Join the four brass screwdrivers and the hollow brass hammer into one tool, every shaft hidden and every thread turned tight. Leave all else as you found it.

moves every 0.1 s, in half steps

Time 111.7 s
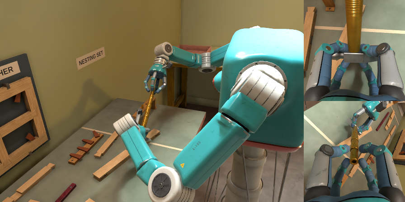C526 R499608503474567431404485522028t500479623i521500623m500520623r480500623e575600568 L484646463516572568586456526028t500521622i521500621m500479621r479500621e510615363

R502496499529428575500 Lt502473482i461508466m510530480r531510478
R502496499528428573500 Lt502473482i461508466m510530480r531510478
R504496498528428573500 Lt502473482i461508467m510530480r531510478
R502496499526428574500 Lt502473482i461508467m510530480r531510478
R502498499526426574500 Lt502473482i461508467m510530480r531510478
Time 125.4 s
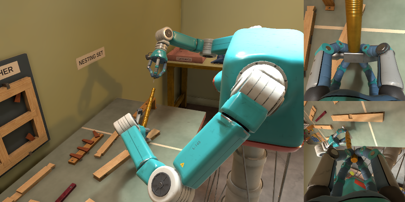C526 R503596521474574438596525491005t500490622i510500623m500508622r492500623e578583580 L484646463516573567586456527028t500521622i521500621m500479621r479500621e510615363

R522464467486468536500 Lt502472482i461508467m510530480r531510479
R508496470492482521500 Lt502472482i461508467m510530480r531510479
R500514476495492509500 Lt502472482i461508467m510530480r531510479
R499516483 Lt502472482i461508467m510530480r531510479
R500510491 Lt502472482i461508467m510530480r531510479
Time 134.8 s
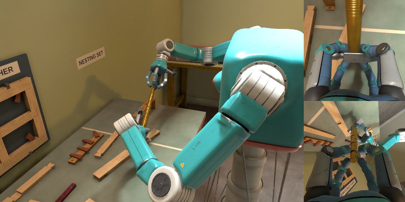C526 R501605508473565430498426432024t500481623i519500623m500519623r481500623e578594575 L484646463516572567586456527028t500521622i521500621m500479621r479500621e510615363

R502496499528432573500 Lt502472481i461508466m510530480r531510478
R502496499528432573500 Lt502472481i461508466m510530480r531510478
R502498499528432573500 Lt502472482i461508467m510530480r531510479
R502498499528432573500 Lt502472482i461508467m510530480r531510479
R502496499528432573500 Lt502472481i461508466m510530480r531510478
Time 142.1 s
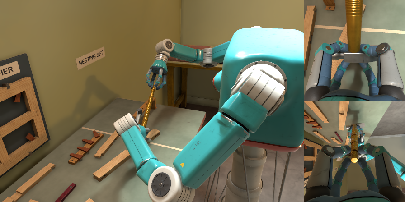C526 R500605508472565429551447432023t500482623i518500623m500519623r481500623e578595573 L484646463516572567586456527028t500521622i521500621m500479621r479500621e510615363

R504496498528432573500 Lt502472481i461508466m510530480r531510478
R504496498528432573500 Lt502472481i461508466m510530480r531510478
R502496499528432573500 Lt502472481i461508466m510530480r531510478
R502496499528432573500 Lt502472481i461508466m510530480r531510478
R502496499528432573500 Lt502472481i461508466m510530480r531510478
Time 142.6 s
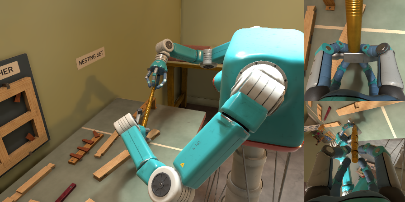C526 R500605508473565429596516477023t500482623i518500623m500519623r481500623e577596573 L484646463516572567586456527028t500521622i521500621m500479621r479500621e510615363

R502498499524442564500 Lt502472481i461508466m510530480r531510478
R503498501513468536500 Lt502472481i461508466m510530480r531510478
Lt502472481i461508466m510530480r531510478
R504496498501498502500 Lt502472481i461508466m510530480r531510478
Lt502472481i461508466m510530480r531510478
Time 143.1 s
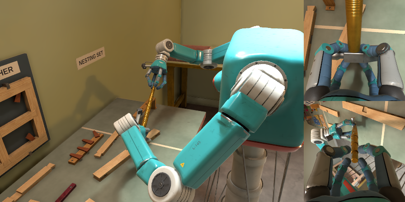C526 R500605508473565429589545507023t500482623i518500623m500519623r481500623e578597572 L484646463516572567586456527028t500521622i521500621m500479621r479500621e510615363

Lt502472481i461508466m510530480r531510478
Rt500504500i496500500m500496500r505500500 Lt502472481i461508466m510530480r531510478
R503496501498504496500 Lt502472481i461508466m510529480r531510478
R503496501498506492500i496500500m500496500r505500500 Lt502472481i461508466m510529480r531510478
R503498501497512488500t500504500i495500500m500496500r505500500 Lt502472481i461508466m510529480r531510478
R502498499491522477500m500496500r505500500 Lt502472481i461508466m510529480r531510478
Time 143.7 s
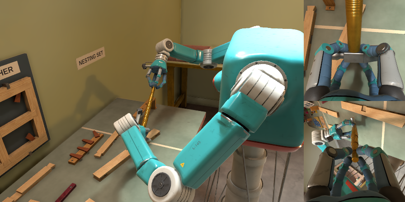C526 R500605508473566430592540502015t500486623i514500623m500514623r486500623e578596573 L484646463516572567586456527028t500521622i521500621m500479621r479500621e510615363

R502498499482544453500t500504500i495500500m500495500r505500500 Lt502472482i461508467m510529481r531510479
R501498497475562434500t500504501i496500500m500495500r504500500e501492506 Lt502472482i461508467m510529481r531510479
R503498496472568427500t500504498i492500496m500492496r509500495 Lt502472481i461508466m510529480r531510478
R504496498471570425500t500512492i480500487m500481487r520500486 Lt502472481i461508466m510529480r531510478
R502496499471570425500t500517487i473500480m500474480r527500479 Lt502472481i461508466m510529480r531510478
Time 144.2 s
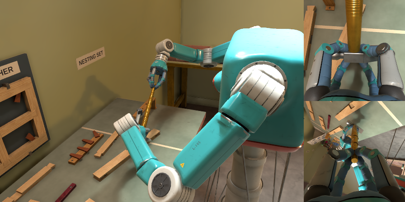C526 R500605508473566430584480449007t500490623i510500623m500510623r490500623e578595574 L484646463516572567586456527028t500521622i521500621m500479621r479500621e510615363

R502496499471570425500t500517488 Lt502472482i461508467m510529481r531510479
R502498499471570425500t500518487i473500479m500474480r527500479 Lt502472482i461508467m510529481r531510479
R502496499472568427500 Lt502472481i461508466m510529480r531510478
R503496501472568427500i473500479 Lt502472481i461508466m510529480r531510478
R503496501471570425500 Lt502472481i461508466m510529480r531510478
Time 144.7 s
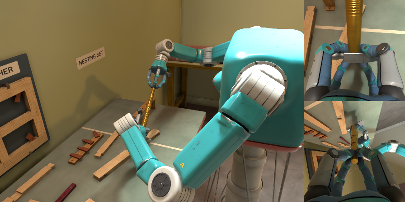C526 R500605508473565429506428431005t500491622i510500622m500510622r491500622e578594574 L484646463516572567586456527028t500521622i521500621m500479621r479500621e510615363

R503496501471570425500 Lt502472482i461508467m510529481r531510479
R502496499473570424500 Lt502472482i461508467m510529481r531510479
R502496499473570424500 Lt502472481i461508466m510529480r531510478
R504496500472570427500e502488508 Lt502472481i461508466m510529480r531510478
R504496500472570427500 Lt502472481i461508466m510529480r531510478
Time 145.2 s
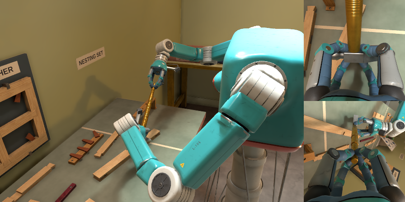C526 R500605508473566430428438470005t500491622i510500622m500510622r491500622e578592575 L484646463516572567586456527028t500521622i521500621m500479621r479500621e510615363

R503496501471570425500 Lt502472482i461508467m510529481r531510479
R502496499471570425500 Lt502472482i461508467m510529481r531510479
R502496499471570425500 Lt502472481i461508466m510529480r531510478
R503496501471570425500 Lt502472481i461508466m510529480r531510478
R503496501471570425500 Lt502472482i461508467m510529481r531510479
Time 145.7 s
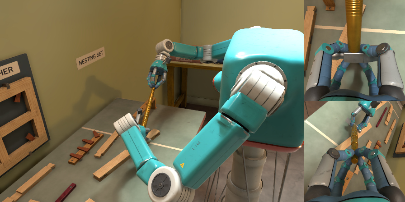C526 R500605508473566430411510544005t500491622i510500622m500510622r491500622e578590576 L484646463516572567586456527028t500521622i521500621m500479621r479500621e510615363

R502496499471570425500 Lt502472482i461508467m510529481r531510479
R502496499471570425500 Lt502472481i461508466m510529480r531510478
R503496501472570427500 Lt502472481i461508466m510529480r531510478
R503496501472570427500 Lt502472482i461508467m510529481r531510479
R504496500471570425500e502484508 Lt502472482i461508467m510529481r530510479
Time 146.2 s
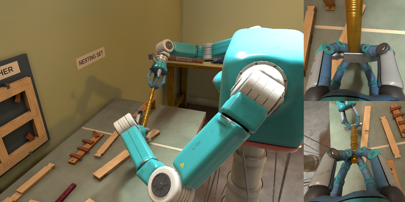C526 R500605508472565429482569571005t500491622i510500622m500510622r491500622e578588577 L484646463516572567586456527028t500521622i521500621m500479621r479500621e510615363

R504496500475560434500 Lt502472481i461508466m510529480r530510478
R502496499486534462500 Lt502472481i461508466m510529480r531510478
Lt502472482i461508467m510529481r531510479
Lt502472482i461508467m510529481r530510479
Lt502472482i461508467m510529481r531510479
Rt500512492i481500487m500482488r519500487 Lt502472481i461508467m510529481r531510479
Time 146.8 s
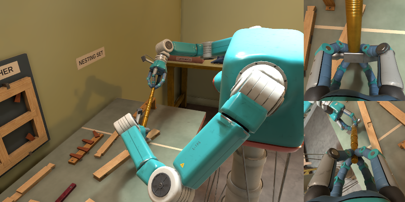C526 R500605508473566429523575561005t500491622i510500622m500510622r491500622e578586578 L484646463516572567586456527028t500521622i521500621m500479621r479500621e510615363

R503496501502498504500t500503499i495500498m500495498r505500498 Lt502472481i461508467m510529481r531510479
R503496501503492512500t500499500i501500500m500501500r499500500 Lt502472482i461508467m510529481r531510479
R503496501509478523500t500498500i502500500m500502500r498500500 Lt502472482i461508467m510529481r531510479
R504496498515464537500t500497499i503500499m500503499r497500499 Lt502472482i461508467m510529481r531510479
R502496499520450555500t500495500i505500500m500505500r494500500 Lt502472481i461508467m510529481r531510479
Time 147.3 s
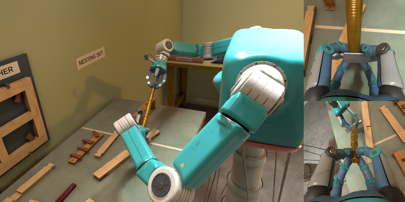C526 R500605508473566430493572570012t500487622i513500622m500513622r488500622e578587578 L484646463516572567586456527028t500521622i521500621m500479621r479500621e510615363

R502496499526438568500t500493500i507500500m500507500r493500500 Lt502472481i461508467m510529481r531510479
R504498498527434571500t500495501m500505501 Lt502472481i461508467m510529481r531510479
R504498498527432571500t500497501 Lt502472482i461508467m510529481r531510479
R502498499528432573500 Lt502472482i461508467m510529481r531510479
R502496499528432573500m500501500 Lt502472481i461508467m510529481r531510479
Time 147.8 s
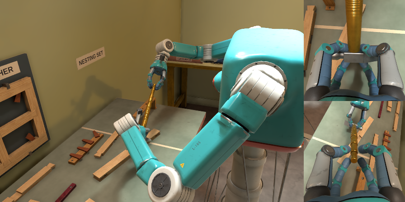C526 R500605508473566430417522552024t500481623i519500623m500519623r481500623e578590577 L484646463516572567586456527028t500521622i521500621m500479621r479500621e510615363

R504496498528432573500 Lt502472481i461508467m510529481r531510479
R502496499528432573500m500501500 Lt502472481i461508467m510529481r531510479
R502498499528432573500 Lt502472482i461508467m510529481r531510479
R502498499527432571500 Lt502472482i461508467m510529481r531510479
R502498499528432573500 Lt502472481i461508467m510529481r531510479
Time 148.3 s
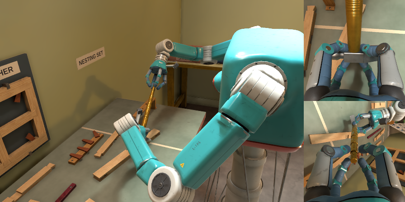C526 R500605508473566430413453490025t500481623i519500623m500519623r481500623e578592575 L484646463516572567586456527028t500521622i521500621m500479621r479500621e510615363

R502496499528432573500 Lt502472481i461508467m510529481r531510479
R504496498528432573500 Lt502472481i461508467m510529481r531510479
R504496498528432573500 Lt502472481i461508467m510529481r531510479
R504496498527432571500 Lt502472482i461508467m510529481r531510479
R502496499528432573500 Lt502472482i461508467m510529481r531510479
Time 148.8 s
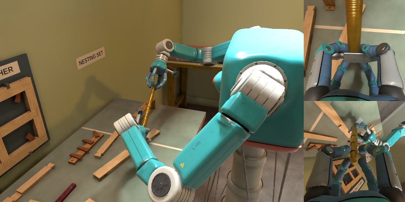C526 R501605508473566430484425436025t500481623i519500623m500519623r481500623e578594574 L484646463516572567586456527028t500521622i521500621m500479621r479500621e510615363

R502498499526432574500 Lt502472481i461508467m510529481r531510479
R502498499528432573500 Lt502472481i461508467m510529481r531510479
R502498499528432573500 Lt502472481i461508467m510529481r531510479
R502496499528432573500 Lt502472481i461508467m510529481r531510479
R504496498528432573500 Lt502472481i461508467m510529481r531510479
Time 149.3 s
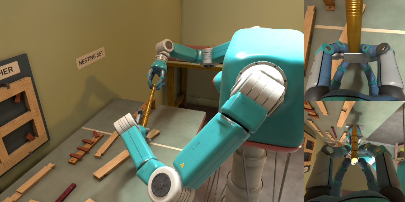C526 R500605508473566430570463439025t500481623i519500623m500519623r481500623e578595573 L484646463516572567586456527028t500521622i521500621m500479621r479500621e510615363

R504496498528434573500 Lt502472481i461508467m510529481r531510479
R502498499527434571500 Lt502472481i461508467m510529481r531510479
R502498499527432571500 Lt502472481i461508467m510529481r531510479
R502496499528432573500 Lt502472481i461508467m510529481r531510479
R502496499524440564500 Lt502472481i461508467m510529481r531510479
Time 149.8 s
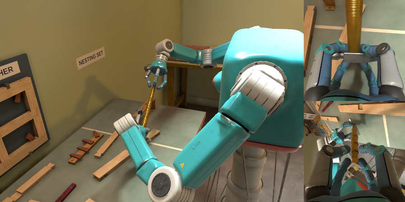C526 R500605508473566430594533494025t500481623i519500623m500519623r481500623e577596573 L484646463516572567586456527028t500521622i521500621m500479621r479500621e510615363

R502496499514466538500 Lt502472481i461508467m510529481r531510479
Lt502472481i461508467m510529481r531510479
R504498498501498502500 Lt502472481i461508467m510529481r531510479
Lt502472481i461508467m510529481r531510479
Lt502472481i461508467m510529481r531510479
R503496501t500505500i496500500m500496500r504500500 Lt502472481i461508467m510529481r531510479
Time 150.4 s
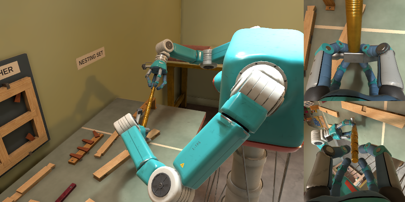C526 R500605508473565429591542504025t500481623i519500623m500519623r481500623e577597572 L484646463516572567586456527028t500521622i521500621m500479621r479500621e510615363

R503496501498504496500 Lt502472481i461508467m510529481r531510479
R504496503497508493500t500505500m500495500r504500500 Lt502472481i461508467m510529481r531510479
R503496501497512488500t500505500i496500500m500495500r504500500 Lt502472481i461508467m510529481r531510479
R502496499491522477500t500505500i496500500m500495500r504500500 Lt502472481i461508467m510529481r531510479
R504498498482544453500t500505500i496500500m500495500r504500500 Lt502472481i461508467m510529481r531510479
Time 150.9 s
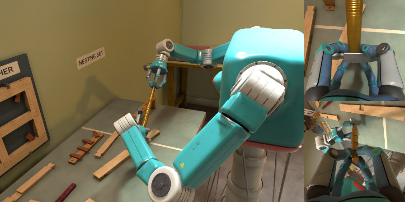C526 R500605508472565430595528488010t500489623i514500623m500513623r487500623e578596573 L484646463516572567586456527028t500521622i521500621m500479621r479500621e510615363

R504500498474562432500i496500500m500495500r505500500 Lt502472481i461508467m510529481r531510479
R502498499471570425500t500499500m500499500e500492504 Lt502472481i461508466m510529481r531510479
R501496497471570425500t500508495i490500494m500488493r509500494 Lt502472481i461508467m510529481r531510479
R501496497470572423500t500517489i479500486m500477484r520500486 Lt502472481i461508467m510529481r531510479
R502498499470572423500t500522485i473500479m500471477r526500479 Lt502472481i461508467m510529481r531510479
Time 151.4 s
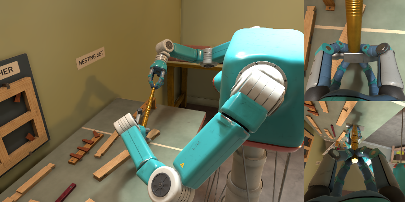C526 R500605508472565429561455435006t500491623i510500622m500510623r491500622e578595574 L484646463516572567586456527028t500521622i521500621m500479621r479500621e510615363

R503498501470572423500t500522484i472500478m500470476r528500478 Lt502472481i461508467m510529481r531510479
R504496498470572423500t500524482i470500476m500468473r530500475 Lt502472481i461508467m510529481r531510479
R504496498470570423500i470500475 Lt502472481i461508466m510529481r531510479
R502496499472570423500m500467472 Lt502472481i461508467m510529481r531510479
R503496501472570423500 Lt502472481i461508467m510529481r531510479
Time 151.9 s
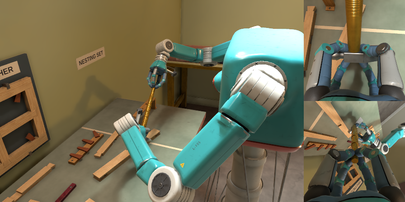C526 R500605508473566430468425442005t500492622i510500621m500510622r491500621e578594574 L484646463516572567586456527028t500521622i521500621m500479621r479500621e510615363

R503496501471572425500 Lt502472481i461508467m510529481r531510479
R503496501470572423500e504488509 Lt502472481i461508467m510529481r531510479
R503496501473566429500 Lt502472481i461508467m510529481r531510479
R502496499480552443500 Lt502472481i461508466m510529481r531510479
R502496499485540459500 Lt502472481i461508467m510529481r530510479
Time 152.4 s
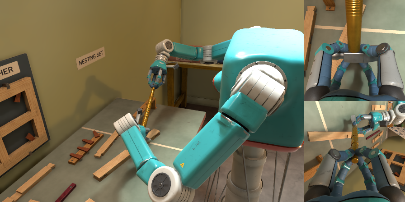C526 R500605508473566429411454491005t500492622i510500621m500510622r491500621e578591576 L484646463516572567586456527028t500521622i521500621m500479621r479500621e510615363

R503496501485534465500 Lt502472481i461508467m510529481r531510479
R504496500485534465500 Lt502472481i461508467m510529481r530510479
R503496501487534464500 Lt502472481i461508467m510529481r530510479
R502496499487532464500 Lt502472481i461508466m510529481r531510479
R502496499485532465500 Lt502472481i461508466m510529481r530510479
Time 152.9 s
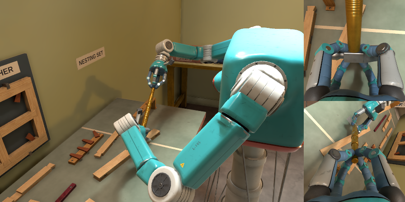C526 R500605508473566429404492528005t500492622i510500621m500510622r491500621e578591576 L484646463516572567586456527028t500521622i521500621m500479621r479500621e510615363

R503496501485534465500 Lt502472481i461508467m510529481r530510479
R503496501488534466500 Lt502472481i461508467m510529481r530510479
R504496498488534466500 Lt502472481i461508466m510529481r530510479
R502496499485532465500 Lt502472481i461508466m510529481r530510479
R503496501485532465500 Lt502472481i461508466m510529481r530510479
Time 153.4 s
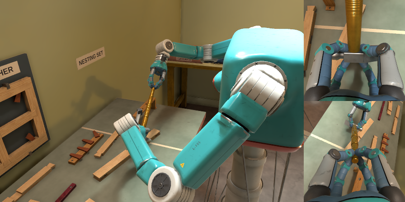C526 R500605508473565429421527555005t500492622i510500621m500510622r491500621e578590577 L484646463516572567586456527028t500521622i521500621m500479621r479500621e510615363

R503496501487534464500 Lt502472481i461508466m510529481r530510479
R502496499487534464500 Lt502472481i461508466m510529481r530510479
R502496499488534466500 Lt502472481i461508466m510529481r530510479
R503496501486534467500 Lt502472481i461508466m510529481r530510479
R503496501485534465500 Lt502472481i461508466m510529481r530510479
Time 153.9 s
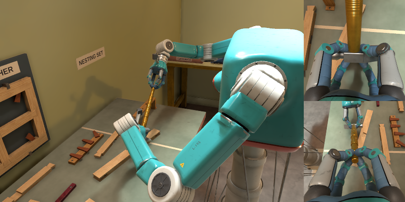C526 R500605508472565430452554569005t500492622i510500621m500510622r491500621e578589577 L484646463516572567585456527028t500521622i521500621m500479621r479500621e510615363

R503496501487532464500 Lt502472481i461508466m510529481r530510479
R503496501487532464500r529499476 Lt502472481i461508466m510529481r530510479
R503496501486532467500 Lt502472481i461508466m510529481r530510479
R502496499503496505500 L502496499501500502500t502472481i461508466m510529481r530510479
Lt502472481i461508466m510529481r530510480
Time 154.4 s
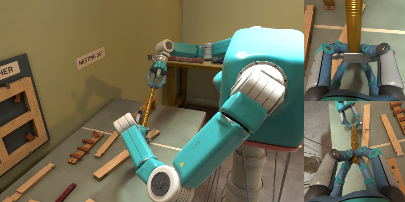C526 R500605508473566430474565571005t500493622i510500622m500511623r492500621e578588577 L484646463516573566585456528028t500521622i521500621m500479621r479500621e510615364

Lt502472481i461508467m510529481r530510480
Rm500466470r527500477 Lt502472481i461508467m510529481r530510480
Lt502472481i461508466m510529480r530510479
Rt500518487i474500481m500471478r523500483 Lt502472481i461508466m510529480r530510479
Rt500507495i489500494m500487493r510500494 L502494499503500501500t502472481i461508467m510529481r530510480
R503496501500498500500t500499500i501500500m500501500r499500500 Lt502472481i461508467m510529481r530510480
R504494503501498502500t500498500i502500500m500502500r498500500 Lt502472481i461508466m510529480r530510479
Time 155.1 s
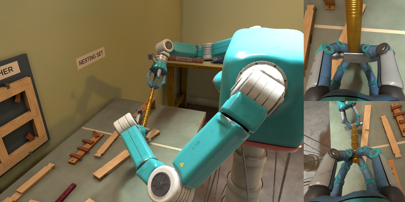C526 R500605508473566430473565571009t500491622i512500622m500513624r490500622e578588577 L484646463516573567585456528028t500521622i521500621m500479621r479500621e510615364

R504492503501496506500t500497500i502500500m500502500r497500500 Lt502472481i461508467m510529481r530510480
R506488508505486515500t500496500i503500500m500502500r497500500 Lt502472481i461508467m510529481r530510480
R510482517511474528500t500488500i511500500m500510499r488500500 Lt502472481i461508467m510529481r530510480
R513472527515460541500t500480501i519500501m500519499r480500501 Lt502472481i461508467m510529481r530510480
R516468534521450552500i515500501m500516499r483500501 Lt502472481i461508467m510529481r530510480
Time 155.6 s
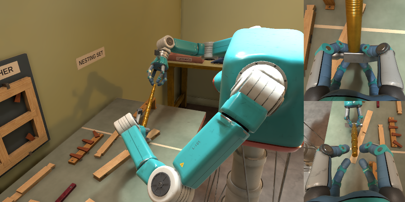C526 R502601513473566429441547566037t500475623i525500623m500526623r476500622e580587579 L484646463515573566586457528028t500521622i521500621m500479621r479500621e510615364

R519472549520450552500i510500501m500510500 Lt502472481i461508467m510529481r530510480
R523480562519454549500 L504494498500500500500t502472481i461508466m510529481r530510480
R526490578515462541500 L511496495495500503500t502472481i461508466m510529481r530510480
R530496592513466536500t500499500 L519496493488502503500t502472481i461508466m510529481r530510480
R531500598512468534500r499500500 L529498491480504505500t502472481i461508466m510529481r530510480
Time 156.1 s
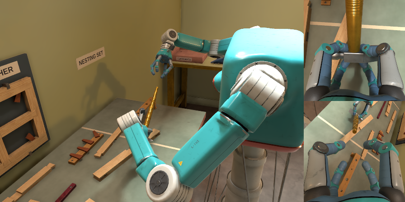C526 R508598531473566430411510544050t500469623i531500623m500532623r469500623e590585584 L486647462514577562587460530028t500521622i521500621m500479621r479500621e509614364

R531502598514468533500 L536502487473504508500t502472481i461508466m510529481r530510480
R530504596513470532500 L540502486469504510500t502472481i461508466m510529481r530510480
R531504598513470532500 L538500486469504510500t502472481i461508466m510529481r530510480
R529502593512470530500 L538502486470504508500t502472481i461508466m510529481r530510480
R524502584511474528500 L538504486469504506500t502472481i461508466m510529481r530510480
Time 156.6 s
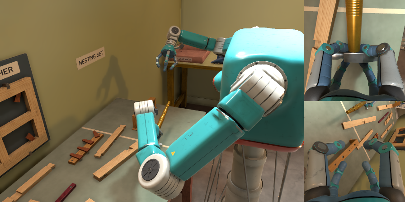C526 R516599560473565429404475514050t500468623i531500623m500532623r468500623e600584587 L497650457508595532591480537028t500521622i521500621m500479621r479500621e504610369

R519502559508482521500 L539504488470506508500t502472481i461508466m510529481r530510480
R513500536506488513500 L539504488470506508500t502472481i461508466m510529481r530510480
R507496514 L532508489476504505500t502472481i461508466m510529481r530510480
L523516491484502503500t502472481i461508466m510529481r530510480
L513526496492502502500t502472481i461508466m510529481r530510480
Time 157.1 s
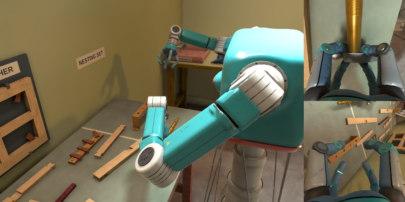C526 R518600567473566429406467506050t500468623i531500623m500532623r468500623e601583587 L505655454502600507593496536028t500521622i521500621m500479621r479500621e502609378

L508532498t502472481i461508466m510529481r530510480e516518501
R502498499 L504534498t502472481i461508466m510529481r530510480
L504534498505500497500t502472481i461508466m510529481r530510480
L502524499t502472481i461508466m510529481r530510480
L502514499t502472481i461508466m510529481r530510480
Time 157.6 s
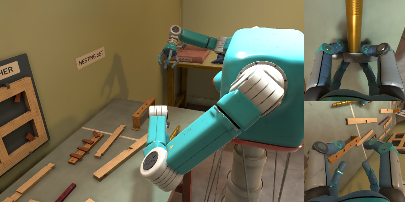C526 R518600567473566430406467506050t500468623i531500623m500532623r468500623e601583587 L505664454502600506593496536028t500521622i521500621m500479621r479500621e505613378

Lt502472481i461508466m510529481r530510480
L502496499t502472481i461508466m510529481r530510480
Lt502472481i461508466m510529481r530510480
Lt502472481i461508466m510529481r530510480
Lt502472481i461508466m510529481r530510480
L500498500505500497500t502472481i461508466m510529481r530510480
L500502500t502472481i461508466m510529481r530510480
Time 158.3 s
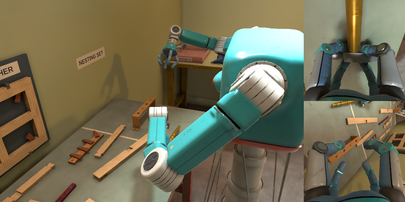C526 R518600567473566430406467506050t500468623i531500623m500532623r468500623e601583587 L505666454503600507593495536028t500521622i521500621m500479621r479500621e505613378

L502504499t502472481i461508466m510529481r530510480
L503504501t502472481i461508466m510529481r530510480
L503504501t502472481i461508466m510529481r530510480
L502504499t502472481i461508466m510529481r530510480
L504508498t502471481i461508466m510529481r530510480
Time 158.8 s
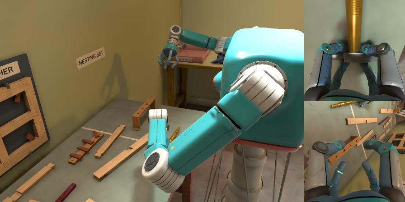C526 R518600567473566430406467506050t500468623i531500623m500532623r468500623e601583587 L505668454502600507593495536028t500521622i522500621m500479621r479500621e506614378

L502494499504500498500t502471480i461508466m510529481r530510480
Lt502471480i461508466m510529481r530510480
Lt502471480i461508466m510529481r530510480
Lt502471480i461508466m510529481r530510480
Lt502471480i461508466m510529481r530510480
Lt502471480i461508466m510529481r530510480
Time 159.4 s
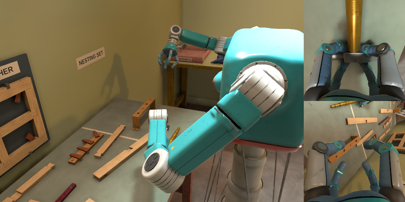C526 R518600567473566430406467506050t500468623i531500623m500532623r468500623e601583587 L505668454502600508593495536028t500521622i521500621m500479621r479500621e506614378

L502496499500500500500t501475484i462504470m509526485r528506483
Lt501489495i483502492m503511496r512503495
L502496499499500498500t500501500i500500501m500499500r499500500
L502496499501500497500t500502500i502500500m500498500r498500500
Lt500503500i503500500m500497500r497500500
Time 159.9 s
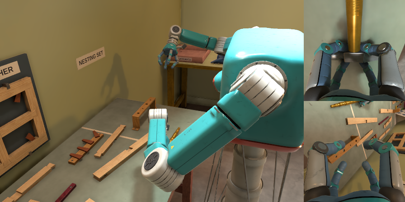C526 R518600567473566430406467506050t500468623i531500623m500532623r468500623e601583587 L505668454503600507593495536033t500524622i524500622m500477621r477500621e506613379

Lt500503500i503500500m500496500r497500500
Lt500509500i509500500m500490501r490500501
Lt500509501i510500501m500489502r489500502
Li508500501m500492502r492500502
Li504500501m500496501r496500501
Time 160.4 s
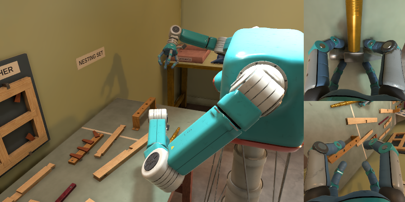C526 R518600567473566430406467506050t500468623i531500623m500532623r468500623e601583587 L505668454503600507593495536054t500534623i534500623m500466623r466500623e506613378

hold
L502496499t500501500
L502494499
L500484500
L499472498
L500458496505500502500
L498450492512500501500
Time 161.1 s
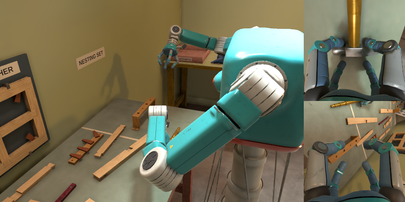C526 R518600567473566430406467506050t500468623i531500623m500532623r468500623e601583587 L505662454502600508593495536055t500535623i534500623m500466623r466500623e504612377

L496446482521500501500
L492448473532500502500
L490450469541500503500e525496404
L491450467544500503500
L491452467545500505500
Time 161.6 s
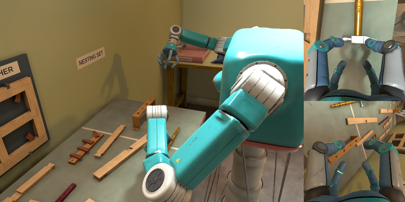C526 R518600567473566430406467506050t500468623i531500623m500532623r468500623e601583587 L503648448500592539593486533055t500535623i534500623m500466623r466500623e508609356

L489454468542500504500
L492464475533500504500
L495476485521500503500
L499488494512500501500
L498496496
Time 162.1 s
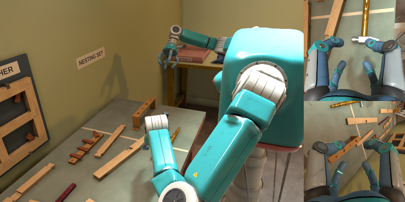C526 R518600567473566430406467506050t500468623i531500623m500532623r468500623e601583587 L501640443498579562594481528055t500535623i534500623m500466623r466500623e516606339

hold
hold
hold
hold
hold
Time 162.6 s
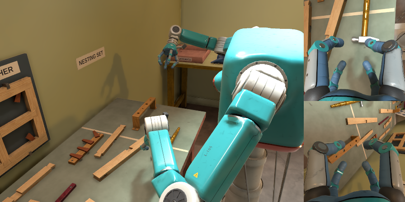C526 R518600567473566430406467506050t500468623i531500623m500532623r468500623e601583587 L500640443498579562594481528055t500535623i534500623m500466623r466500623e516606339

hold
hold
hold
hold
hold
